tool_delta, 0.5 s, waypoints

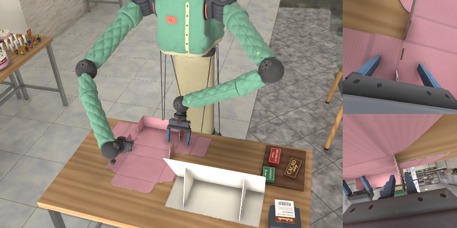R -309 1296 1473, 30 49 82, -94 0 34, 26. L -49 1328 1494, -14 90 -41, -94 0 33, 100. Base. Camera 1346, -4 61 79, 100 6 0

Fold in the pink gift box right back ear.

R500501503500482500474 L495498511500502499501 B500500500
